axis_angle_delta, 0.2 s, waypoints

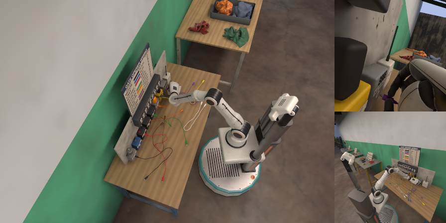R 576 -544 46, 24 -44 -86, -30 -88 37, 0, tips 26 51 155, 27 79 156, 9 64 89, -15 61 79, -32 60 72. Base. Camera 560 721 1819, 2 -50 -87, -100 5 -5

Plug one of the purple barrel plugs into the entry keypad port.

position: 0.6 -0.2 0.0; rotation: -0.59 -0.77 0.26 0.2; gripper: 0.0; thumb: 0.0 0.5 -0.2; index: 0.0 -0.5 -0.3; middle: 0.0 -0.1 0.1; ring: 0.1 0.0 0.0; little: 0.1 0.0 0.0
base: -0.1 0.0 0.0
